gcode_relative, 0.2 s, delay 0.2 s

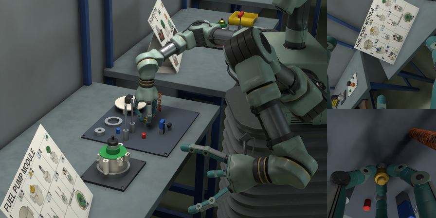R 457 -377 30, 0 0 -100, -94 33 0, 21, tips 0 -18 147, 16 9 148, -17 10 147. L 387 480 332, 82 -43 -37, -56 -72 -41, 142, tips 0 82 147, 71 -41 147, -71 -41 147. Base. Camera 575 1544 1062, -9 -89 -46, -100 9 2

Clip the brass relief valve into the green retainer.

T1 G91 G1 X0.0 Y-0.4 Z6.6 A0.0 B0.0 C0.0 S2.9
T1 M100 (thumb) 0.0 3.1 -1.6
T1 M100 (index) -3.1 -1.9 -2.6
T1 M100 (middle) 3.5 -1.9 -2.7
